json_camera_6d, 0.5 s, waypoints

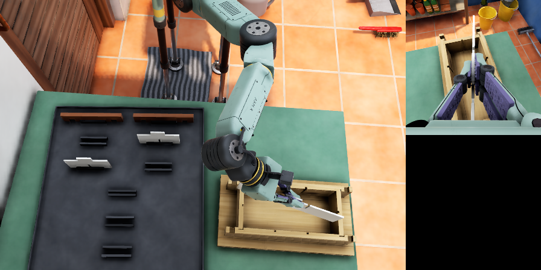R 212 153 857, 69 48 54, -32 88 -36, 3. Base. Camera 1048, 2 -38 -93
{"arm": {"position": [0.212, 0.153, 0.857], "rotation": [0.646, -0.080, -0.759, -0.319, 0.875, -0.364], "gripper": 0.003}, "base": [0.000, 0.000, 0.000]}

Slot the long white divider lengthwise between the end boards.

{"arm": {"position": [0.236, 0.162, 0.877], "rotation": [0.680, -0.236, -0.695, -0.072, 0.921, -0.383], "gripper": 0.000}, "base": [0.000, 0.000, 0.000]}
